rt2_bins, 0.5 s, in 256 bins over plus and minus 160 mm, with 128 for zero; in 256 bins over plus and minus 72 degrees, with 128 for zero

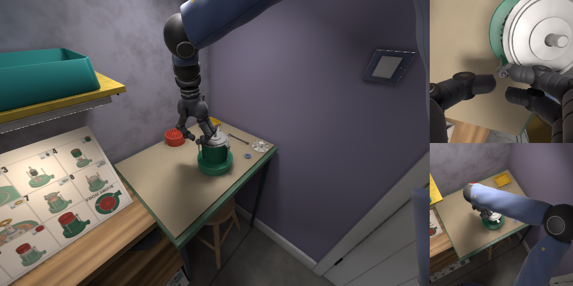R 667 -22 162, 1 -4 -100, -55 -83 3, 12, tips 0 -18 159, 15 17 160, -15 16 160. Base. Head -8 36. Camera 142 -16 535, 80 -12 -59, -15 -99 0

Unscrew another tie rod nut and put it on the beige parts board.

0 134 130 128 131 125 31 234 128 128 128 128 128 128 128 128 128 128 128 128 128 128
